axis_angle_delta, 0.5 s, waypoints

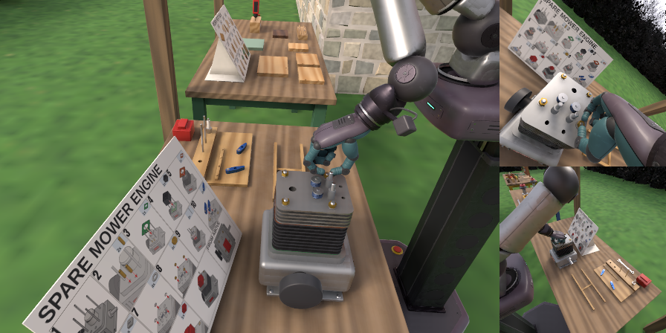R 395 240 217, 0 1 -100, 100 -5 0, 2, tips 17 34 107, 18 58 108, 6 43 74, -10 40 66, -21 39 60. Base. Camera 532 787 628, 3 -81 -59, -100 -6 3

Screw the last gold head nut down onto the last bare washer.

position: -0.3 0.2 -0.1; rotation: -0.01 0.00 -1.00 49.7; gripper: 0.0; thumb: 0.2 1.0 -0.5; index: 0.1 -0.9 -0.4; middle: 0.0 0.0 -0.5; ring: 0.0 0.0 -0.5; little: 0.1 0.0 -0.4
base: 0.0 0.0 0.0
